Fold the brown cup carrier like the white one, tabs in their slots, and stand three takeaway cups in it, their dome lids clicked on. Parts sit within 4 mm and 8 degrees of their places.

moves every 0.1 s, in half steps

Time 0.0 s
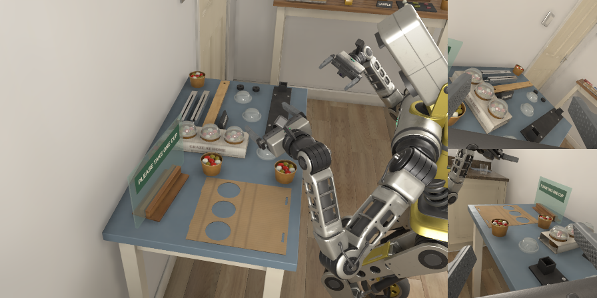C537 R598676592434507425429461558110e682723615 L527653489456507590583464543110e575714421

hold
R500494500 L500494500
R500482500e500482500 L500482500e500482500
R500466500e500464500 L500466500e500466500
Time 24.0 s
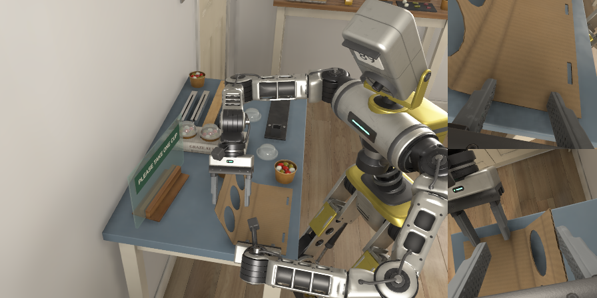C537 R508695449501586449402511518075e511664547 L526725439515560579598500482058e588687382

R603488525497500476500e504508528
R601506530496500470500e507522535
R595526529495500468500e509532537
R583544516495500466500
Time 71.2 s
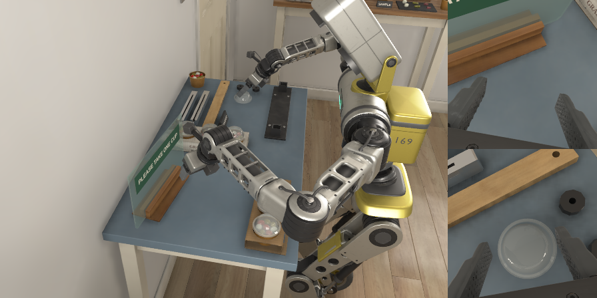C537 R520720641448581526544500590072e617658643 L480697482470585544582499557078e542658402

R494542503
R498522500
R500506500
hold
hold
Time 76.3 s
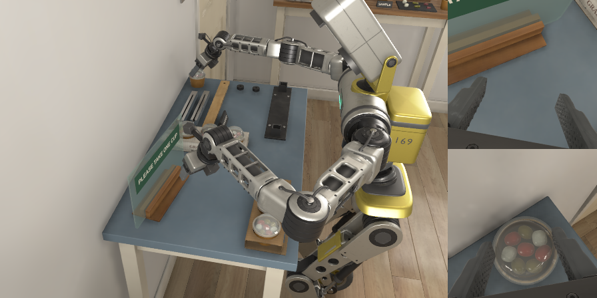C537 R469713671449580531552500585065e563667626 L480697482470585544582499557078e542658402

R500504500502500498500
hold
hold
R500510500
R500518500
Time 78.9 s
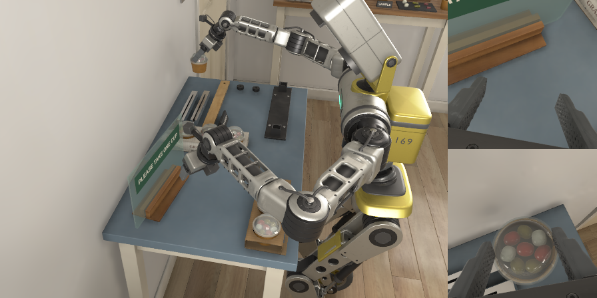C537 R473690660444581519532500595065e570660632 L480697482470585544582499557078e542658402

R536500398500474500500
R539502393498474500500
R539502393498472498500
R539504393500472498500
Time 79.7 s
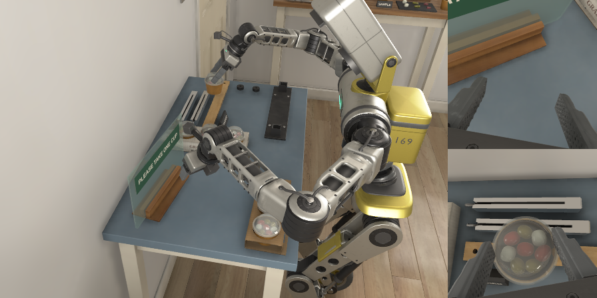C537 R489690616441581497494499600065e588662639 L480697482470585544582499557078e542658402

R539502391500474500500
R539502393500474500500e496496499
R539500393498472498500e494496499
R539498393498472498500
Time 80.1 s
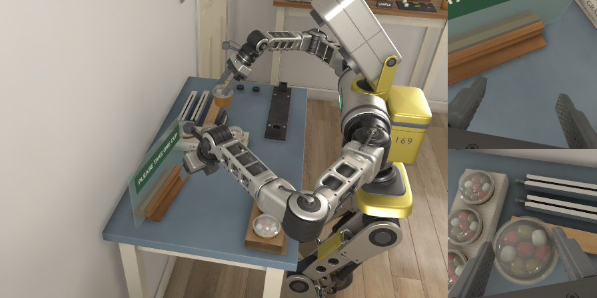C537 R499690590444581483472500596065e588662639 L480697482470585544582499557078e542658402

R541502393500472500500
R539500395500474500500
R539500395500474500500
R541500395500472500500
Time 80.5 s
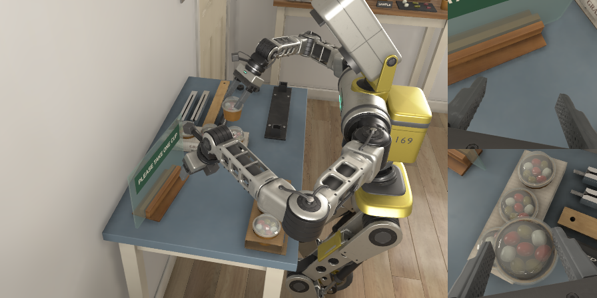C537 R507691566448581473453499588065e581663637 L480697482470585544582499557078e542658402

R541500395500472500500e450500477
R541498395498474500500
R541500395498474500500
R541500395500474500500
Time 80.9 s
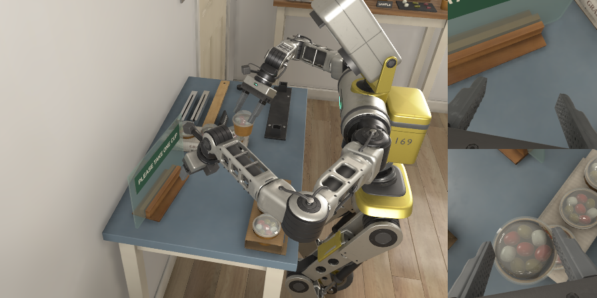C537 R517691543454581463436500577065e569664630 L480697482470585544582499557078e542658402

R541504395500472498500
R541506395500472498500
R542510397500474500500
R542514397500474500500e442506432
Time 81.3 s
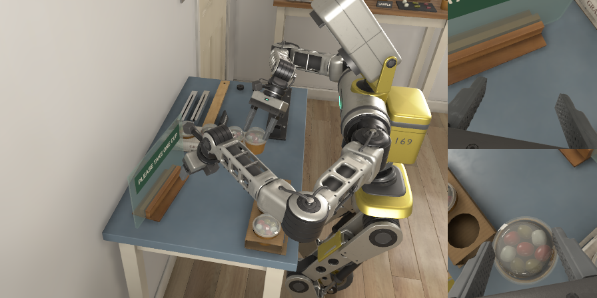C537 R526693520463581455422500562065e554666617 L480697482470585544582499557078e542658402

R542520399498472500500e449508425
R542524399498472500500e453510424
R540526401500474500500e457516415
R539522405500476500500e465518414
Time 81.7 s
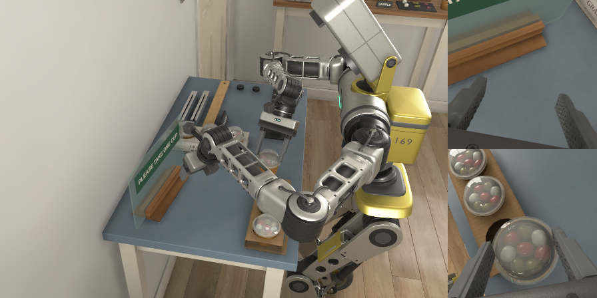C537 R535698498474581448411500545065e543668599 L480696482470585544582499557078e542658402

R532522429498480500500e479512438
R520522455498486500500e491512463
R507512481
R503504495
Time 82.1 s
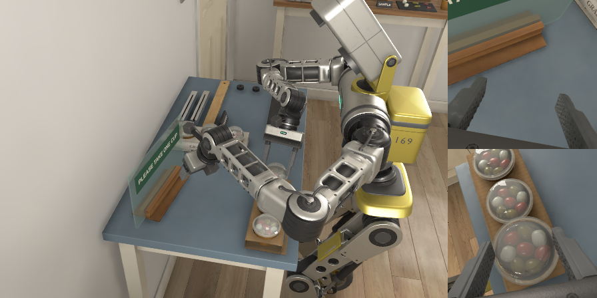C537 R539702489478581445407500537065e540671589 L480697482470585544582499557078e542658402

hold
hold
R498516502
R498534502
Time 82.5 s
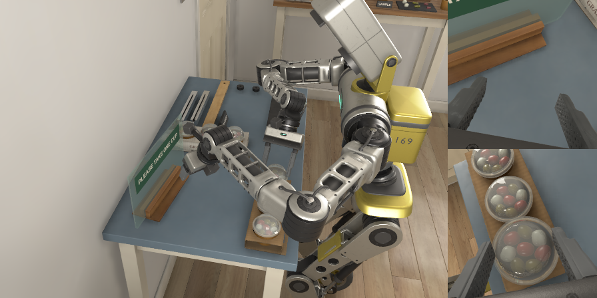C537 R538704489478581445407500537065e540671589 L480697482470585544582499557078e542658402

R500542500
R500542500
R500534500
R500524500
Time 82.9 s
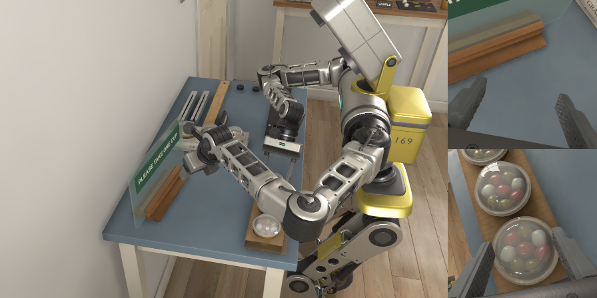C537 R539712489478581445407500537065e541677590 L480697482470585544582499557078e542658402

hold
R500506502
hold
hold
R500506500502500500513
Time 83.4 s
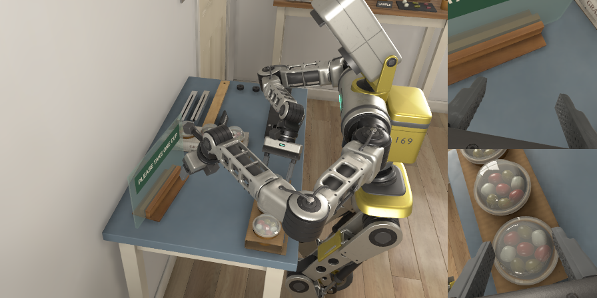C537 R539713489478580445407500537071e542678590 L480697482470585544582499557078e542658402

hold
hold
hold
R498490500
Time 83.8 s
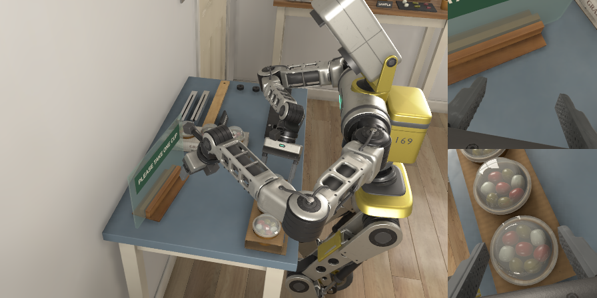C537 R539713489478581445407500537078e542678590 L480697482470585544582499557078e542658402

R498472500
R499444496
R499418490
R493408483
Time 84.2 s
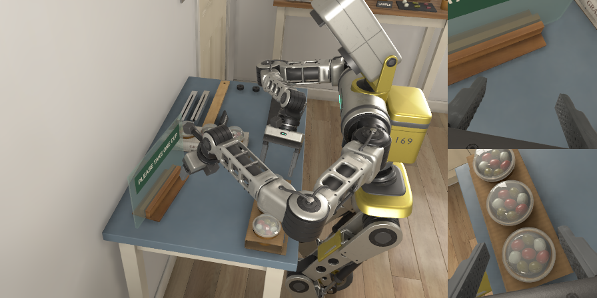C537 R538699488478581445407500537078e539671588 L480697482470585544582499557078e542658402

R488412475
R487436469
R487472464
R487496469
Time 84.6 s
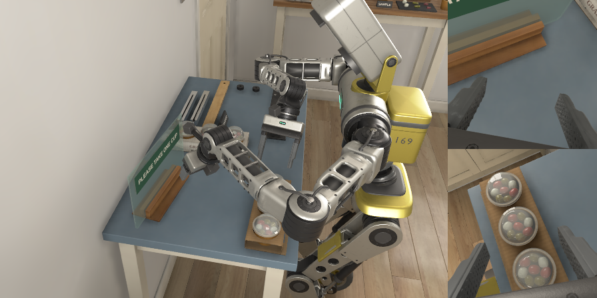C537 R535688481478581446407500537078e536663580 L480697482470585544582499557078e542658402

R494502485
hold
hold
hold
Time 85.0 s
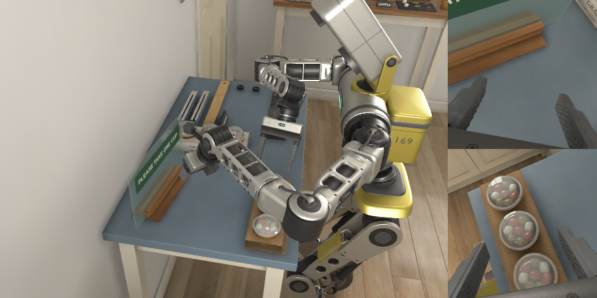C537 R535688480478581446407500537078e536663578 L480697482470585544582499557078e542658402

hold
hold
hold
hold
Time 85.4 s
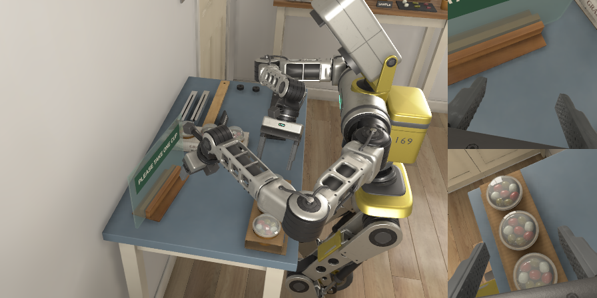C537 R535688480478581445407500537078e536663579 L480697482470585544582499557078e542658402

done
